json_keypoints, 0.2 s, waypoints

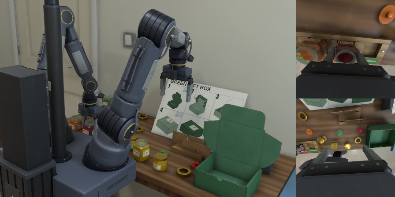R 383 -228 292, 0 0 -100, 0 -100 0, 110. L 306 182 56, 0 0 -100, 1 -100 0, 62. Base. Camera -708 -857 686, 78 54 -31, 58 -81 4
{"right": {"points": [383.1, -227.9, 412.1, 383.1, -162.9, 292.1, 382.9, -292.9, 292.1]}, "left": {"points": [305.9, 182.8, 175.6, 306.1, 141.4, 55.7, 305.5, 223.3, 55.5]}, "base": [0.0, 0.0, 0.000]}

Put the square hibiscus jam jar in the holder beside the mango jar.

{"right": {"points": [382.9, -227.9, 412.1, 383.0, -162.8, 292.2, 382.8, -292.8, 292.1]}, "left": {"points": [305.6, 182.7, 175.2, 306.0, 135.8, 55.3, 305.3, 228.9, 55.1]}}
